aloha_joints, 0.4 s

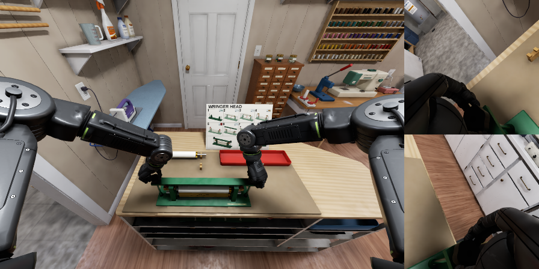R joints 109 30 -134 97 117 -81 -159, 448 -208 168, 13 7 -99, -86 -49 -15, 30, tips 13 18 104, 20 60 105, 5 60 105, -8 36 47, -18 35 43. L joints 115 27 -139 112 92 -76 166, 449 202 167, 0 -15 -99, 1 -99 15, 29, tips 12 -18 104, 21 -60 105, 5 -61 105, -8 -35 47, -18 -35 43. Torso joints 809. Base. Camera 139 1 669, 76 1 -65, 1 -100 0
[2.001, 0.473, -2.432, 1.951, 1.599, -1.321, 2.898, 0.36, 0.012, -0.018, 0.104, 0.021, -0.060, 0.105, 0.005, -0.061, 0.105, -0.008, -0.035, 0.047, -0.018, -0.035, 0.043, 1.902, 0.527, -2.347, 1.690, 2.044, -1.412, -2.774, 0.37, 0.013, 0.018, 0.104, 0.020, 0.060, 0.105, 0.005, 0.060, 0.105, -0.008, 0.036, 0.047, -0.018, 0.035, 0.043, 0.809, 0.000, 0.000, 0.000]

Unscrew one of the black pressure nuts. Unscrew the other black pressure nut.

[2.025, 0.472, -2.458, 1.990, 1.537, -1.285, 2.819, 0.38, 0.012, -0.017, 0.104, 0.020, -0.061, 0.105, 0.005, -0.062, 0.105, -0.008, -0.034, 0.047, -0.018, -0.034, 0.044, 1.891, 0.540, -2.341, 1.664, 2.093, -1.404, -2.690, 0.39, 0.013, 0.017, 0.104, 0.020, 0.062, 0.105, 0.005, 0.061, 0.105, -0.008, 0.035, 0.047, -0.018, 0.036, 0.043, 0.809, 0.000, 0.000, 0.000]
